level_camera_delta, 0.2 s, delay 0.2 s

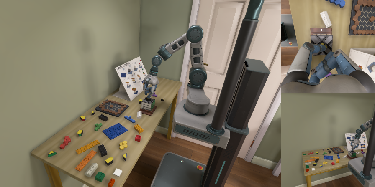R 73 581 1080, -19 98 -8, -36 1 93, 31, tips 0 -24 158, -23 0 97, 0 26 158, 14 0 131. Base. Camera 701, 2 47 88, 100 -4 0

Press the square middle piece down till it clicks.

R484485490503498500516t500484503i499500501m500500500r503500497 B500500500
